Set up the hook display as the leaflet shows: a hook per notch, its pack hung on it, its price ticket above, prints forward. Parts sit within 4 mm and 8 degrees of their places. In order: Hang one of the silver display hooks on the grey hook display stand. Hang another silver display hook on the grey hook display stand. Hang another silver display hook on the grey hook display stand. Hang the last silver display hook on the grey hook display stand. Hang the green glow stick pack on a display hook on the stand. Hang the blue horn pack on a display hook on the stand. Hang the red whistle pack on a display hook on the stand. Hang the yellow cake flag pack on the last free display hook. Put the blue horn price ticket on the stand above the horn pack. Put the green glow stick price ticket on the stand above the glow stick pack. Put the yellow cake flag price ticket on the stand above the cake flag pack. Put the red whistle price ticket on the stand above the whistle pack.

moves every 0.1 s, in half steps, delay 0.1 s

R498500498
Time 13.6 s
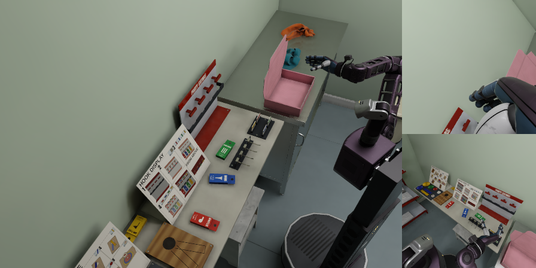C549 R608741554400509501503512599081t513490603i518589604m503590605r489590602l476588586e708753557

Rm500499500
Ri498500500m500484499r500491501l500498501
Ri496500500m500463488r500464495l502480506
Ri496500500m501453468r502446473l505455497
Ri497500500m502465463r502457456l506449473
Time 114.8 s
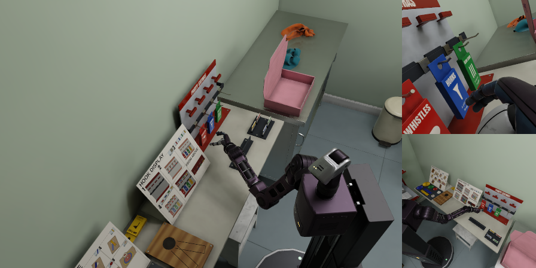C549 R499853544419541542546500589068t513499605i520579605m505579605r492534555l482533549e558855449

R572462462e574522492
R561466468e569516501
R546472475e558510507
R531480482e547506511
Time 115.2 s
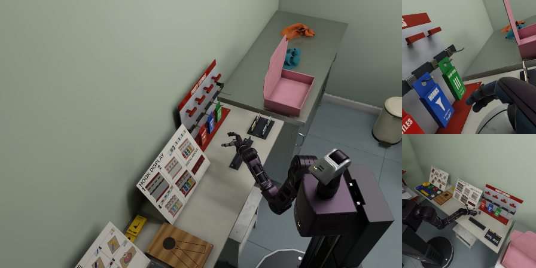C549 R514846536419541542546500589068t513499605i520579605m505579605r492534555l482533550e572859446

R517490491e529504511
Re511502506
hold
hold
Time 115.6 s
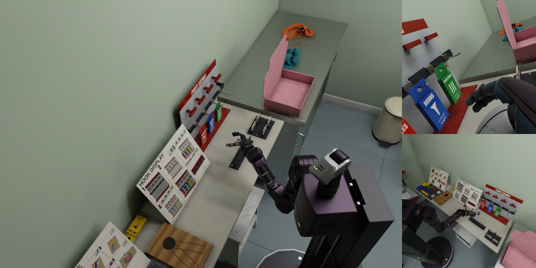C549 R518844534419541542546500589068t513499605i520579605m505579605r492534555l482533550e579860448

hold
hold
hold
R497498496
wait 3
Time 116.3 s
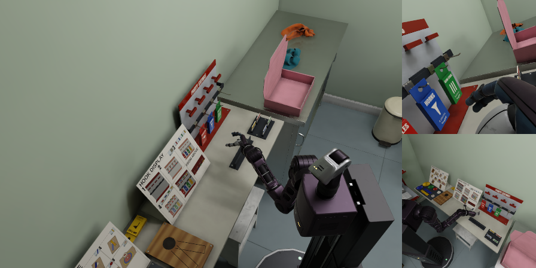C549 R518843534419541542546500589068t513499605i520579605m505579605r492534555l482533550e578860448

B501501501
B505505502
B510511504
B516517506
B522522508
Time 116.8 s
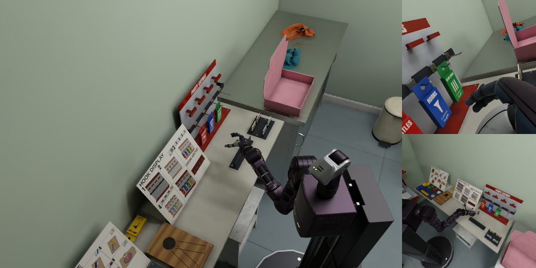C549 R516843532419541541545501589068t513499605i520579605m505579605r492534555l482533550e576860445

B527527511
B531532513
R498500498 B535536514
B539540515
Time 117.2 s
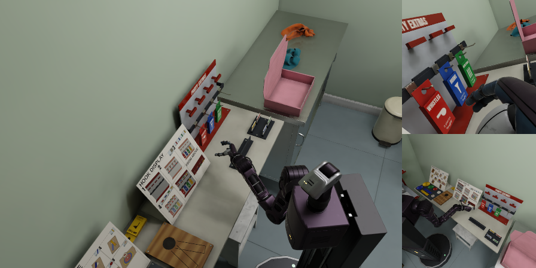C549 R501843516417541539543500590068t513499605i520579605m505579605r492534555l482533550e564860432

B542544517
B545547518
B547549519
B549550519
